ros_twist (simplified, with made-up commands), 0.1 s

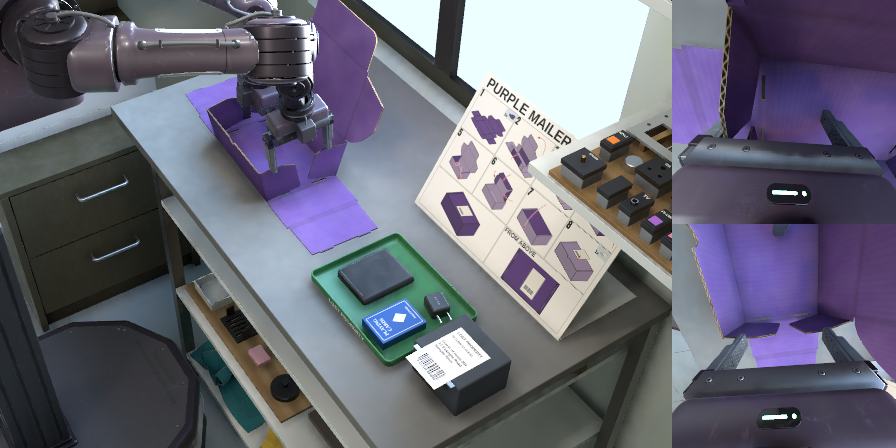R 509 -126 102, 10 10 -99, 99 -5 10, 109. L 532 88 15, -4 0 -100, -2 -100 0, 109. Base. Camera -206 -1352 1282, 39 60 -69, 84 -54 1

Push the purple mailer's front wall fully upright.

right_twist: {linear: {x: 0.020, y: -0.006, z: -0.013}, angular: {x: 0.03, y: 0.23, z: 0.00}}
right_gripper: {position: 0.108}
left_twist: {linear: {x: 0.000, y: -0.004, z: 0.011}, angular: {x: 0.00, y: 0.00, z: 0.00}}
left_gripper: {position: 0.109}
cmd_vel: {linear: {x: 0.000, y: 0.000}, angular: {z: 0.00}}
